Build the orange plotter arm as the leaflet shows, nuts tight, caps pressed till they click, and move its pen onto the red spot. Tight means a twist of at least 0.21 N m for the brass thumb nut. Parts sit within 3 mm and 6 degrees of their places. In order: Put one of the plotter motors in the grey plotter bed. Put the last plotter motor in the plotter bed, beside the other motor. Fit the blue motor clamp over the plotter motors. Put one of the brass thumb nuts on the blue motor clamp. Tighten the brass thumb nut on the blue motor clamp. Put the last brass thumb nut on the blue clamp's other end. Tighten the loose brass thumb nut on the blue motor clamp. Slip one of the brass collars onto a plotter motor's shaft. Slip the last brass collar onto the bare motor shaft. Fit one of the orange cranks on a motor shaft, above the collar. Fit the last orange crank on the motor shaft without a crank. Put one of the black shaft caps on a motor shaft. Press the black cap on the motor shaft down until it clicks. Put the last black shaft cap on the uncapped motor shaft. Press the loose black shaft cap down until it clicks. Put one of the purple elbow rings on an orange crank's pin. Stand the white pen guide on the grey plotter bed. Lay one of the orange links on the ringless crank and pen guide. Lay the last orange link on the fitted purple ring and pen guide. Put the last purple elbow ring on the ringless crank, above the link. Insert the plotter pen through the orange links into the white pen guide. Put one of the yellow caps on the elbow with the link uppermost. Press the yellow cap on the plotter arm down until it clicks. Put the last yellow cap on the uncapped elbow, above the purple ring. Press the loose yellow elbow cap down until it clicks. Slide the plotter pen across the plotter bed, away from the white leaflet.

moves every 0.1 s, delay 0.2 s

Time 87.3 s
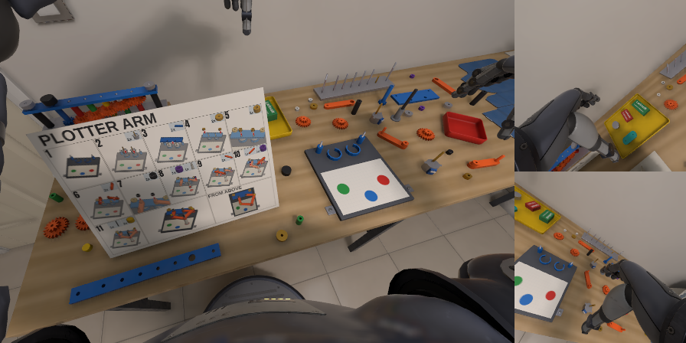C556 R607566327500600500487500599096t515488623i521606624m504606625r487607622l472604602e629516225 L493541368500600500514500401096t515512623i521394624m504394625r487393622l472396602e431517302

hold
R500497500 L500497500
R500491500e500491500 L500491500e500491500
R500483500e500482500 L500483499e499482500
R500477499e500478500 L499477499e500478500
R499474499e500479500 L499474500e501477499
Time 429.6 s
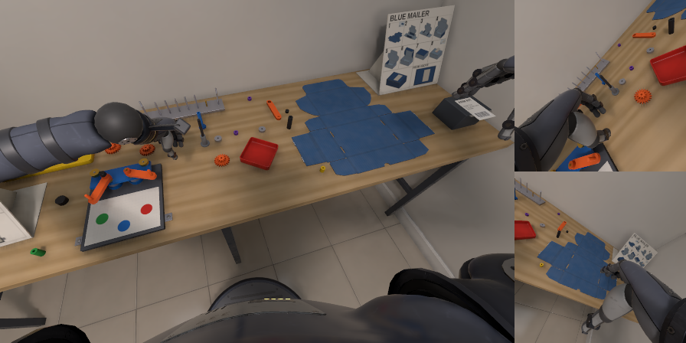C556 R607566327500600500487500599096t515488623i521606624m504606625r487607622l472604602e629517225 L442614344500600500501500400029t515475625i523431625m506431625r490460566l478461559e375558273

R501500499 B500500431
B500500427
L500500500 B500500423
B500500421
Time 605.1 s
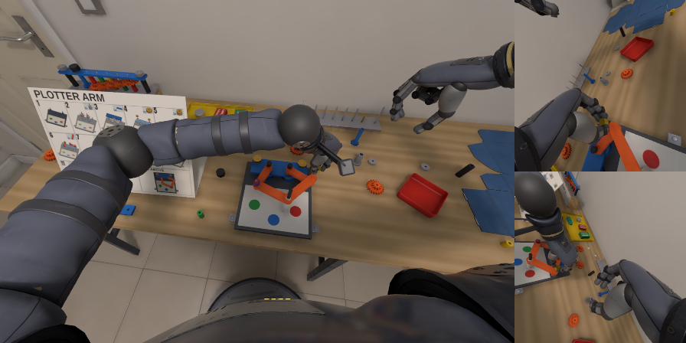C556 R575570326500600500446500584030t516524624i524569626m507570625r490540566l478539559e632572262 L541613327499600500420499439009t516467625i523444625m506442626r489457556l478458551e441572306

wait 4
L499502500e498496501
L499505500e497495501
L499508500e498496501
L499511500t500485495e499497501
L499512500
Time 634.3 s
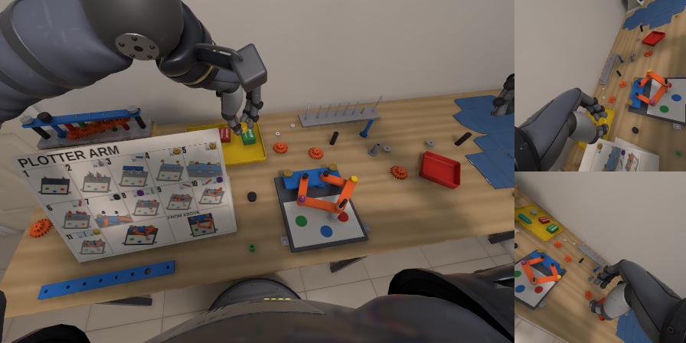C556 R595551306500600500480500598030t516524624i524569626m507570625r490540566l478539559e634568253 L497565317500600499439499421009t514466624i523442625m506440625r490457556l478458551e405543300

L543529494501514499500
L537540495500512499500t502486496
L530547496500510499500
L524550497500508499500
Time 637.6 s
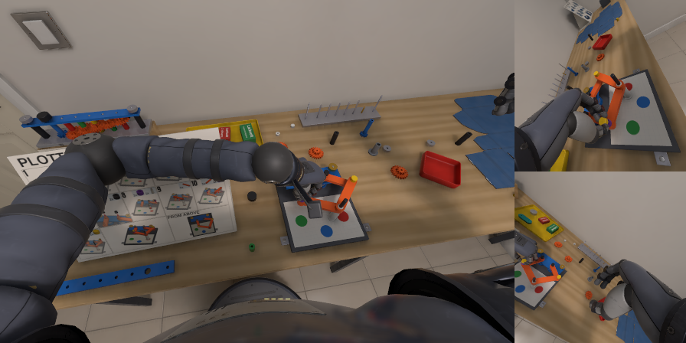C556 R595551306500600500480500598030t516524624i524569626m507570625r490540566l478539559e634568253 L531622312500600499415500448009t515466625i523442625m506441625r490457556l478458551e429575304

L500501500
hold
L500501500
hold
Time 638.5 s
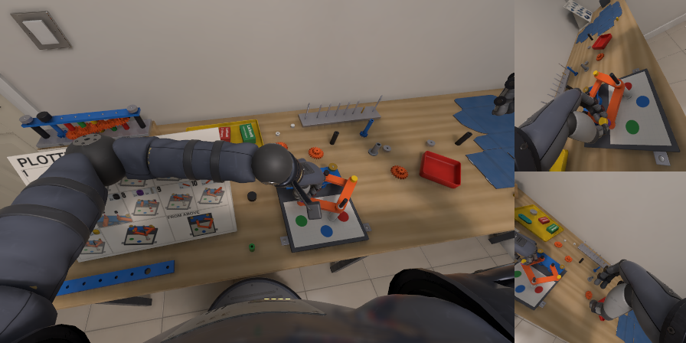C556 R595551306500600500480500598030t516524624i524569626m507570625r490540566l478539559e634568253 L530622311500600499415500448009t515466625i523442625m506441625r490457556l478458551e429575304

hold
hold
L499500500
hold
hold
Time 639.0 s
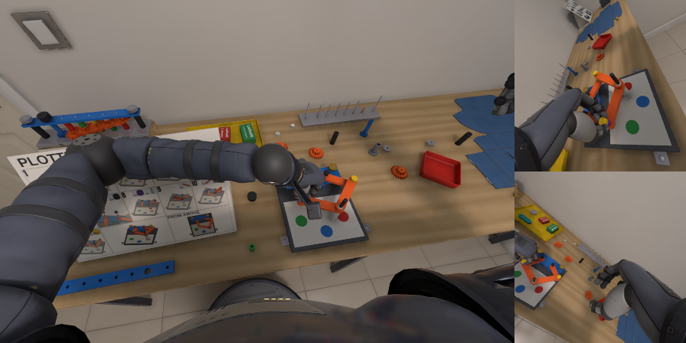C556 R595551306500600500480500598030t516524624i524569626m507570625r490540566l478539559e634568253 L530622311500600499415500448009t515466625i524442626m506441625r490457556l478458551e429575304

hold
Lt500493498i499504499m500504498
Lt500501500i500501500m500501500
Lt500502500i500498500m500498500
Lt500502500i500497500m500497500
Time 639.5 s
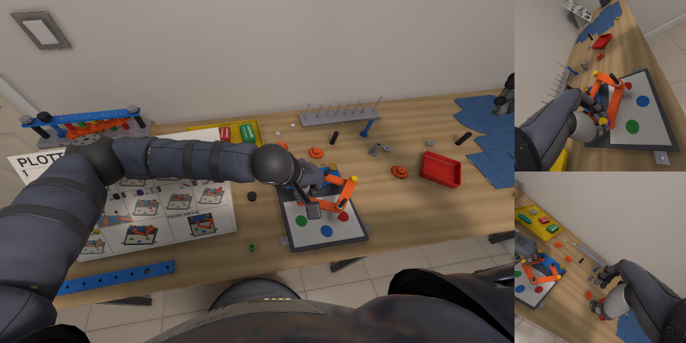C556 R595551306500600500480500598030t516524624i524569626m507570625r490540566l478539559e634568253 L530623311500600499415500448010t515466625i524442626m506441625r490457556l478458551e428575304

Lt500503500i500496500m500496500
Lt500507500i500492500m500492500r500501502l500501501
Lm500494500r500500504l501503503
Lr500501504l500501504
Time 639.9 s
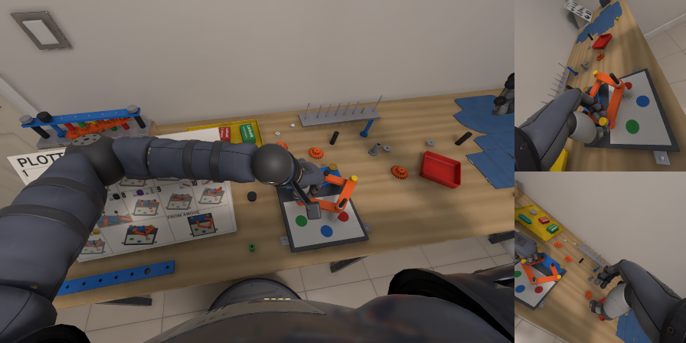C556 R595551306500600500480500598030t516524624i524569626m507570625r490540566l478539559e634568253 L530623311500600499415500448016t514469625i524439626m506438625r490457556l478458551e428575304

Ll501501503
Lr500503504
Lr500502504l500500503
Lt501500500r500501504l500500503
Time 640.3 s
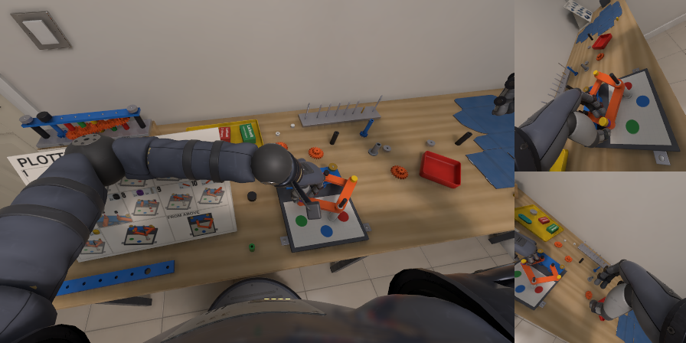C556 R595551306500600500480500598030t516524624i524569626m507570625r490540566l478539559e634568253 L530623311500600499415500448028t514475625i524432626m506432625r490458560l478460555e428575304

L500499500r500500502
L500497500r500500502l501500502
L501494500
L502489500
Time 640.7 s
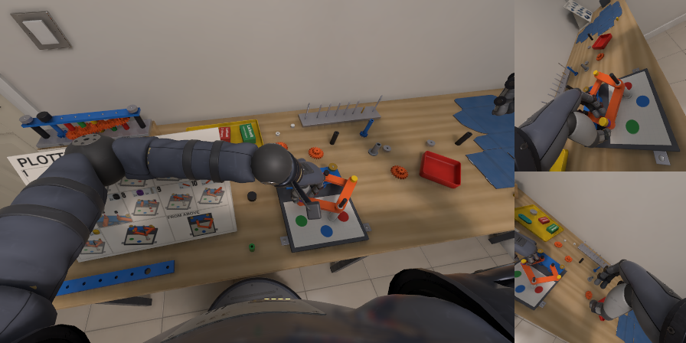C556 R595551306500600500480500598030t516524624i524569626m507570625r490540566l478539559e634568253 L530622311500600499415500448028t515475625i524432626m506432625r490460565l478461558e428575304

L505487503
L509488506
L511492507
L510496506
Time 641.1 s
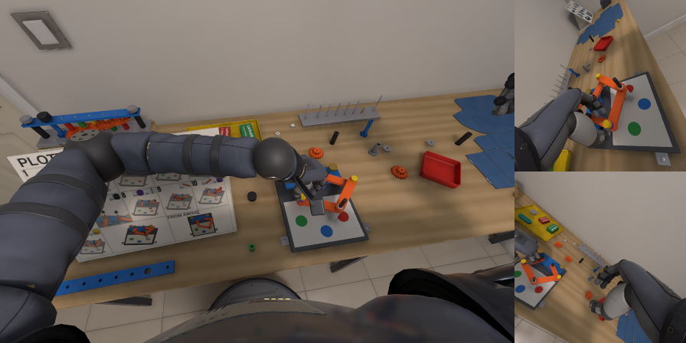C556 R595551306500600500480500598030t516524624i524569626m507570625r490540566l478539559e634568253 L531618312500600499415500448028t515475625i524432626m506432625r490460566l479461559e430572305

L506498504
hold
hold
hold
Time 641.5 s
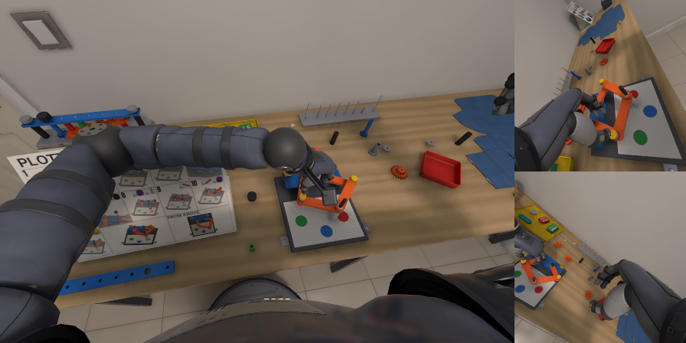C556 R595551306500600500480500598030t516524624i524569626m507570625r490540566l478539559e634568253 L535616315500600499415500448028t515475625i524432626m506432625r490460566l479461559e433571306

L500500500
hold
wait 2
L500502500
L501505501
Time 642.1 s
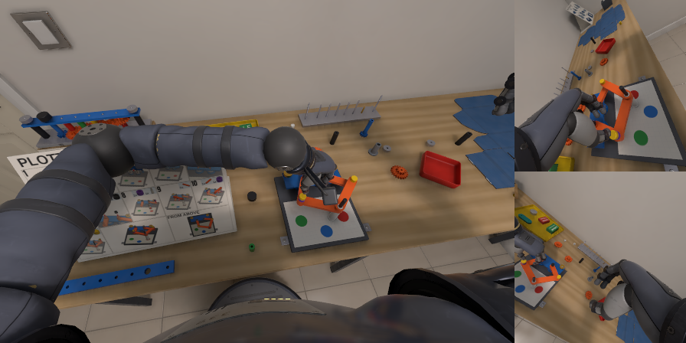C556 R595551306500600500480500598030t516524624i524569626m507570625r490540566l478539559e634568253 L535616315500600499415500448028t515475625i524432626m506432625r490460566l479461559e434571306

L501508501
L500509501501501500500
L500508500
L500507500
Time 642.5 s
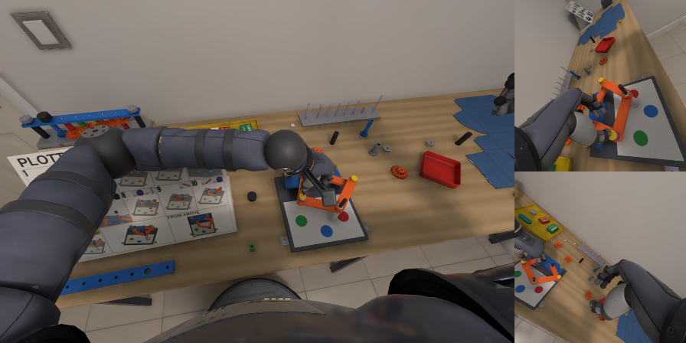C556 R595551306500600500480500598030t516524624i524569626m507570625r490540566l478539559e634568253 L536618315500600499415500448028t515475625i524432626m506432625r490460566l479461559e434572306

L500506500
L499507500t499499499
L499510500
L499512501
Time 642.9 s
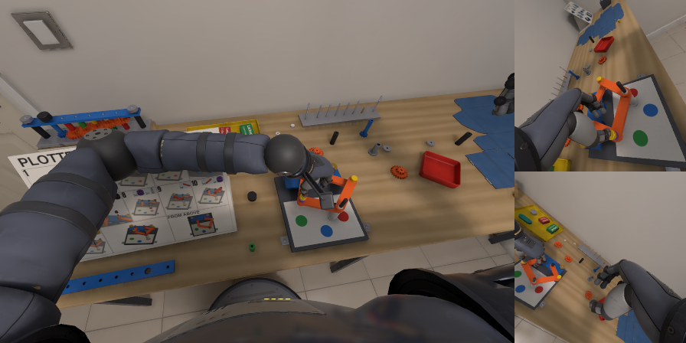C556 R595551306500600500480500598030t516524624i524569626m507570625r490540566l478539559e635568253 L536620315500600500414500448028t515475625i524432626m506432625r490460566l479461559e434573306

L500510502
L499510502
L499510501
hold
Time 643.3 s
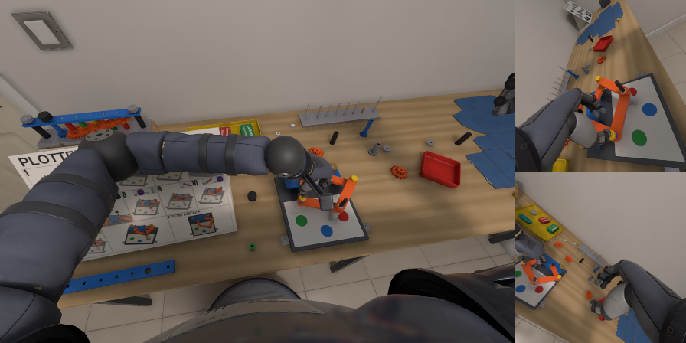C556 R595551306500600500480500598030t516524624i524569626m507570625r490540566l478539559e635568254 L536622315500600500414500448029t515476624i524432626m506432625r490460566l479461559e435574306

Lt499497501
hold
L499509502
L499507502
L499504502t500497500
L499500502
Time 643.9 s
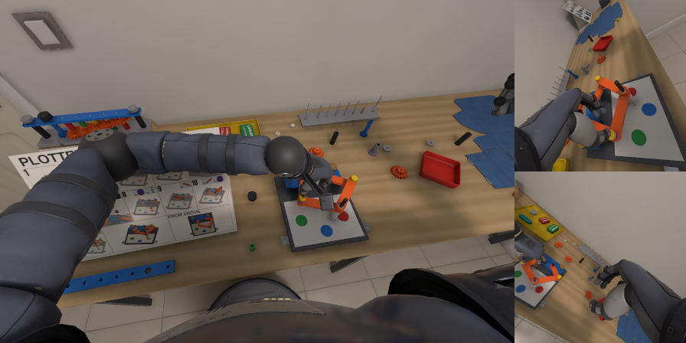C556 R595551306500600500480500598030t516524624i524569626m507570625r490540566l478539559e635568254 L536622315500600500414500448029t515475625i524432626m506432625r490460566l479461559e435573306

L499495502
L499491501
L499488499
L499489498t500501500
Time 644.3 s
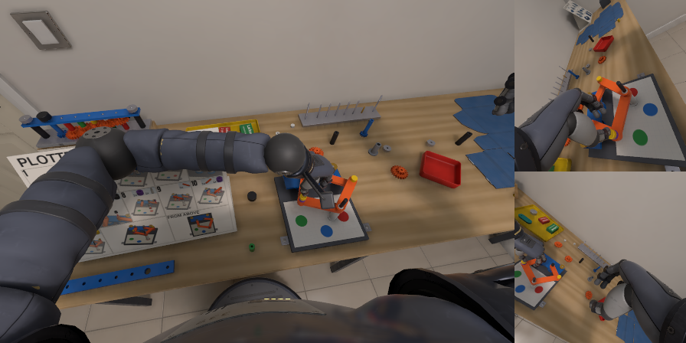C556 R595551306500600500480500598030t516524624i524569626m507570625r490540566l478539559e634568253 L536620315500600500414500448026t515473625i524432626m506432625r490460566l479461559e434572306

L499492499t500502500e500500500
L500496500499499500500
L500500500
L500500500500500500500
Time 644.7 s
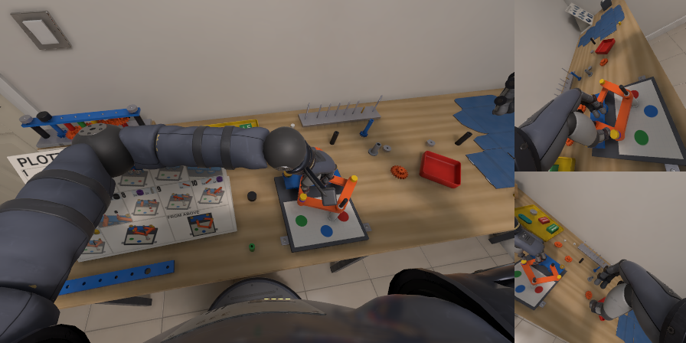C556 R595551306500600500480500598030t516524624i524569626m507570625r490540566l478539559e634568253 L535616315500600500415500448027t515474625i524432626m506432625r490460566l479461559e434571306

hold
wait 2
L505496498500502500500
L512491494500504500500
L525485487500508500500
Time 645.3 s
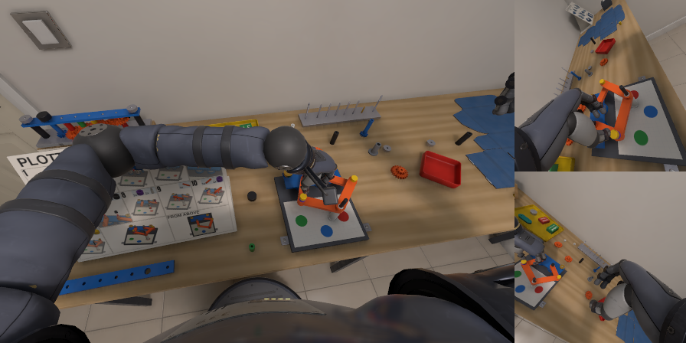C556 R595551306500600500480500598030t516524624i524569626m507570625r490540566l478539559e634568253 L536616315500600500415500448028t515475625i524432626m506432625r490460566l479461559e434571306

L535482482500512500500
L536485482501512500500
L530490485501510500500e528488501
L518496490500506500500e517487501
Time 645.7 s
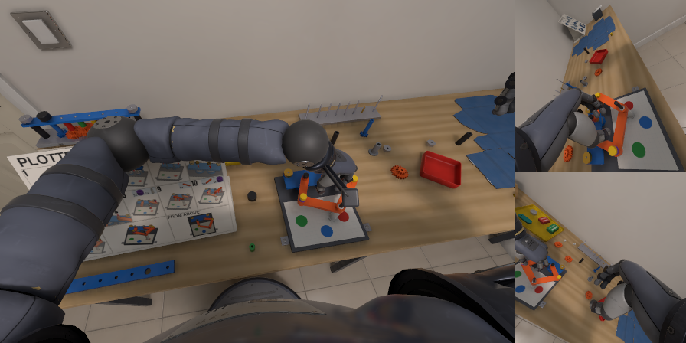C556 R595551306500600500480500598030t516524624i524569626m507570625r490540566l478539559e635568253 L546610310500600499409500458028t515475625i524432626m506432625r490460566l479461559e443567308

L507501496e506491501
L501502499500501499500e500495501
Le500499500
hold
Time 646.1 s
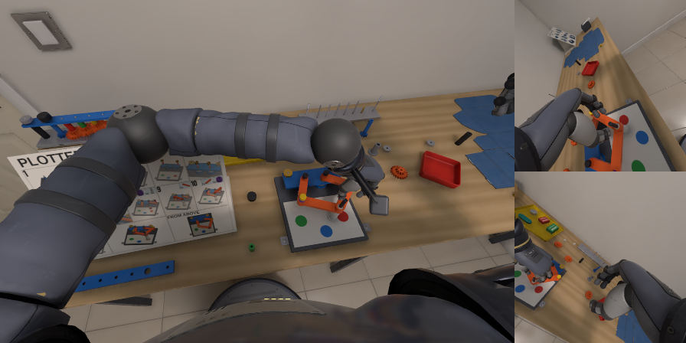C556 R595551306500600500480500598030t516524624i524569626m507570625r490540566l478539559e634568253 L555608305499600500405499467028t515475625i524432626m506432625r490460566l479461559e452562308

hold
hold
hold
L500503500
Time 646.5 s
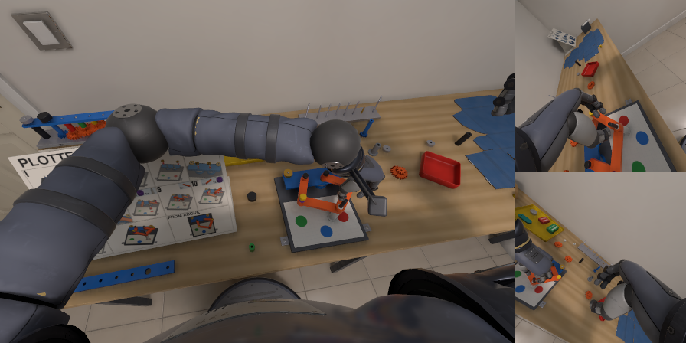C556 R595551306500600500480500598030t516524624i524569626m507570625r490540566l478539559e634568253 L555608305500600500405500468028t515475625i524432626m506432625r490460566l479461559e451562308

L500508500
L500514499
L500519499
L499519500
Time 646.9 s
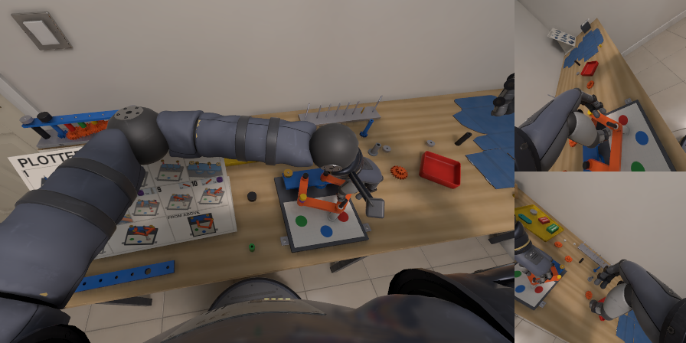C556 R595551306500600500480500598030t516524624i524569626m507570625r490540566l478539559e634568253 L555611305500600500405500468028t515475625i524432626m506432625r490460566l479461559e452563308

L499516500
L500511500
L500506500
L500502500
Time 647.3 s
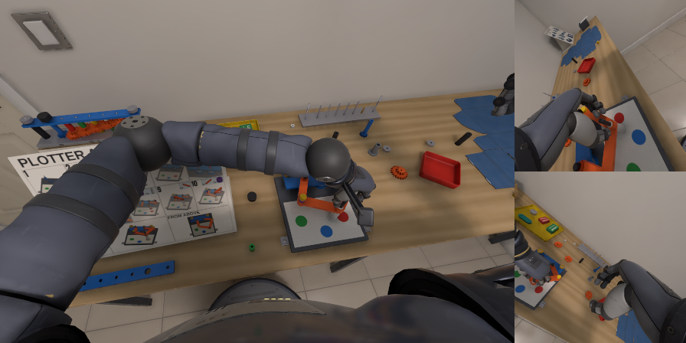C556 R595551306500600500480500598030t516524624i524569626m507570625r490540566l478539559e634568253 L555618305500600500405500468028t515475625i524432626m506432625r490460566l479461559e451567307

hold
hold
L500500500499500500500t500495500i500505500m500504500
Lt500494500i500506500m500505500
Lt500494500i500506500m500505500
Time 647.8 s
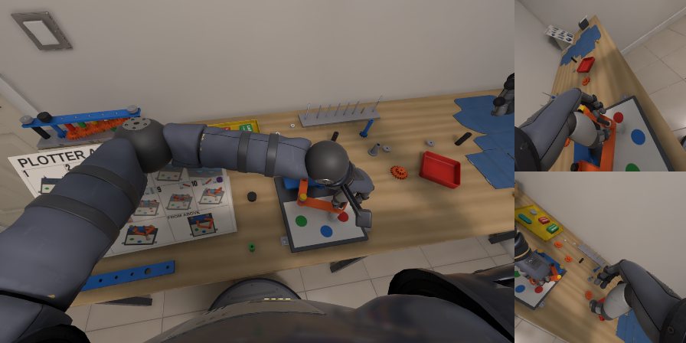C556 R595551306500600500480500598030t516524624i524569626m507570625r490540566l478539559e634568253 L555619305500600500405500468028t515475625i524432626m506432625r490460566l479461559e451568307

Lt500495500i500507500m500505500
Lt500495500i500506500m500505500
Lt500495500i500507500m500505500
Lt500495500i500507500m500505500
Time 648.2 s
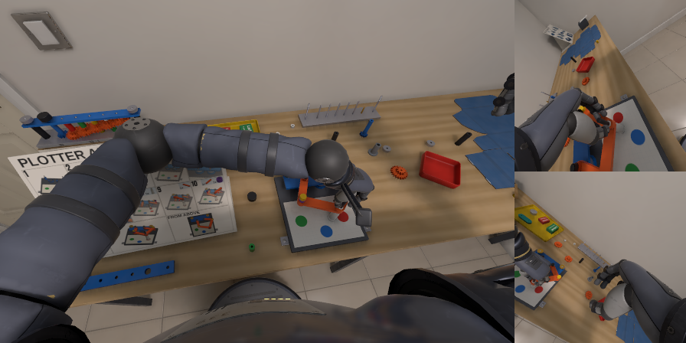C556 R595551306500600500480500598030t516524624i524569626m507570625r490540566l478539559e634568253 L555620305500600499405500468015t515468625i524439626m506437625r490460566l479461559e451568307

Lt500495500i500506500m500505500
Lt500494500m500505500
Lt500498499i499504498m500501499
Lt501494497i499505498m500502498r500500499
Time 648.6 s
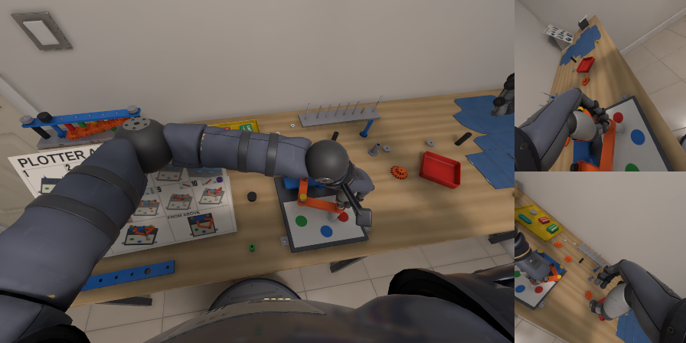C556 R595551306500600500480500598030t516524624i524569626m507570625r490540566l478539559e634568253 L555619305500600499405500468003t515463625i524447627m506443626r490460566l479461559e451568307

Lt501490496i499505498m500504497r500500497l500500497
Lt501491497i499503499m500504498
Lt501494498r500500497
Lr500500497l501499498
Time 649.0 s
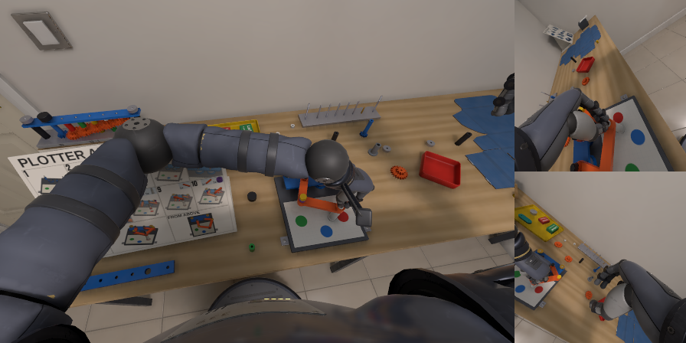C556 R595551306500600500480500598030t516524624i524569626m507570625r490540566l478539559e634568253 L555619305500600499405500468000t515462624i524450625m506444625r490460565l479460558e451568307

Ll501499498
Lr500500497l500499498
hold
hold
L500499500r500499499l500500499
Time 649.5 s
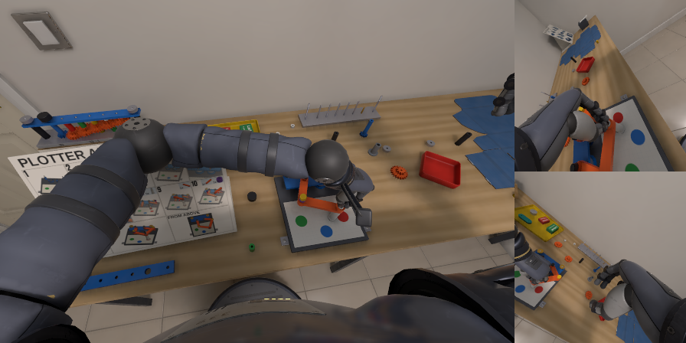C556 R595551306500600500480500598030t516524624i524569626m507570625r490540566l478539559e634568253 L555620305500600499405500468000t515462624i524450625m506444625r490460560l479459554e451568307

L502499500
L504500500
L506500500r500499499
L508500500
L509500501
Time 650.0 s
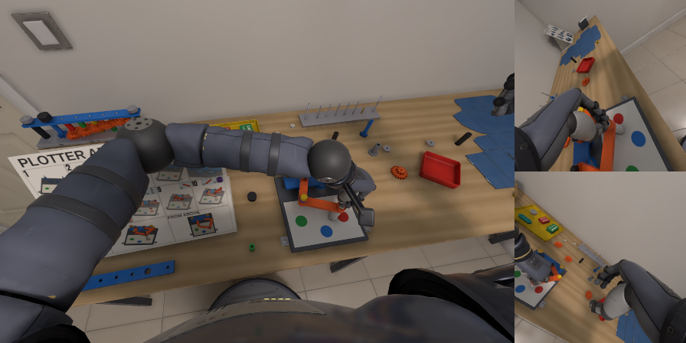C556 R595551306500600500480500598030t516524624i524569626m507570625r490540566l478539559e634568253 L556619305500600499405500468000t515462624i524450625m506444625r490459559l478459553e452568307

L509500501
L509500500
L508499500
L506499501
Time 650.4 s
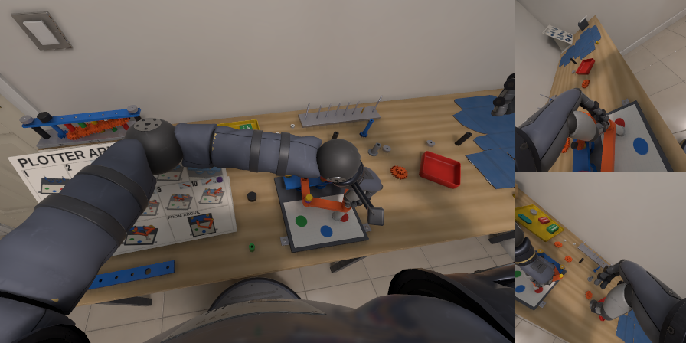C556 R595551306500600500480500598030t516524624i524569626m507570625r490540566l478539559e634568253 L560619305500600499405500468000t515462624i524450625m506444625r490458558l478459553e456568306

L504500500
L502500500
L501500500i500501499
hold
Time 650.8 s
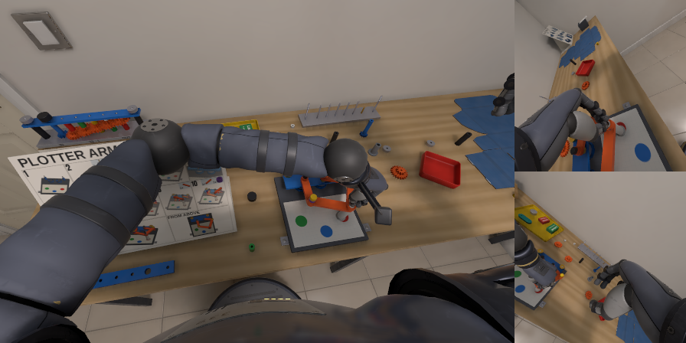C556 R595551306500600500480500598030t516524624i524569626m507570625r490540566l478539559e634568253 L563619305500600499405500468000t515462624i524450625m506444625r490458558l478459553e459568306

hold
hold
hold
Lt500494498i499503500
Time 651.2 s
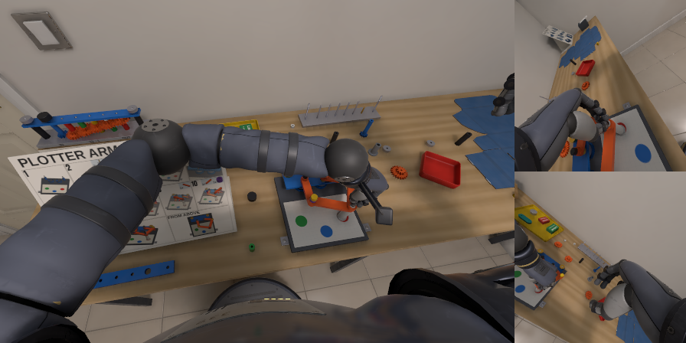C556 R595551306500600500480500598030t516524624i524569626m507570625r490540566l478539559e634568253 L563619306500600499405500468000t515461624i524449625m506444625r490458558l478459553e459568306

hold
L501500500r500499499
Lt500493498m500505498
L501500500l501499499
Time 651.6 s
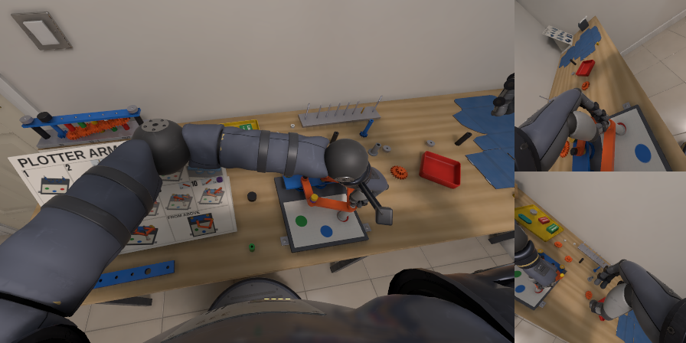C556 R595551306500600500480500598030t516524624i524569626m507570625r490540566l478539559e634568253 L563619306500600499405500468000t515461624i524449626m506444625r490458558l478459553e459568306

L502500500
Lt500492498
hold
Lr499500499
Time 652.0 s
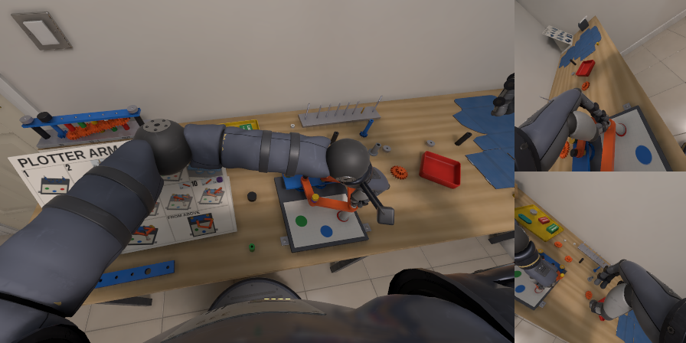C556 R595551306500600500480500598030t516524624i524569626m507570625r490540566l478539559e634568253 L564619306500600499405500468000t515461624i524450626m506444625r490458557l479458552e460568306

Ll500500499
hold
Lt500492497r500499499
hold
hold
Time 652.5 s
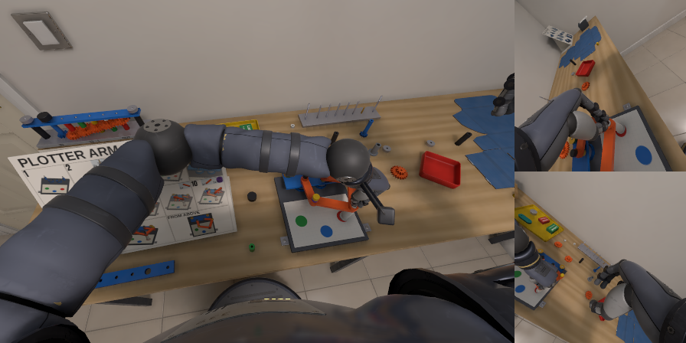C556 R595551306500600500480500598030t516524624i524569626m507570625r490540566l478539559e634568253 L564620306500600499405500468000t515461624i524450626m506444625r490457556l478458551e460568306

L499499500
L498499500
L497500500
L497500501
L497500501
hold
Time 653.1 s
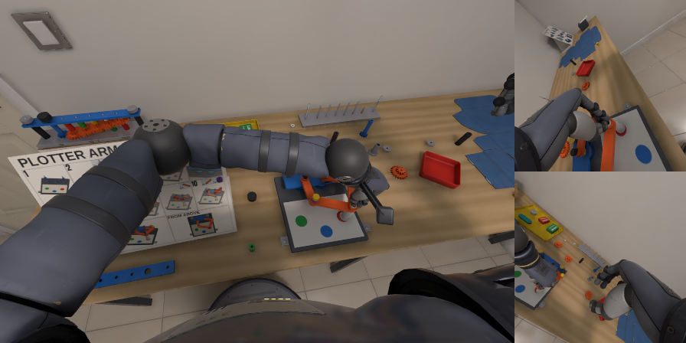C556 R595551306500600500480500598030t516524624i524569626m507570625r490540566l478539559e634568253 L563619306500600499405500468000t515461624i524450626m506444625r490457556l478458551e459568306

L498500500
hold
hold
hold
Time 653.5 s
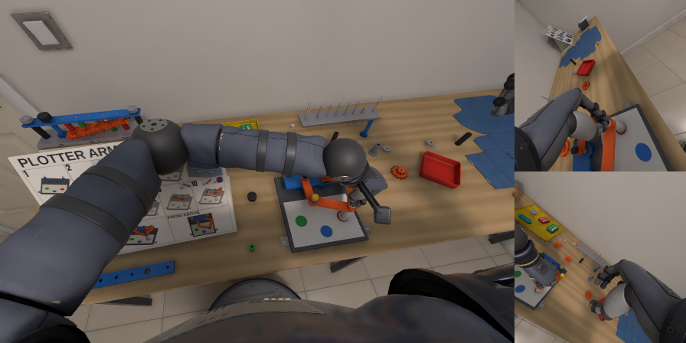C556 R595551306500600500480500598030t516524624i524569626m507570625r490540566l478539559e634568253 L562619306500600499405500468000t515461624i524450626m506444625r490457556l478458551e459568306

hold
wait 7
Lm500506497
hold
hold
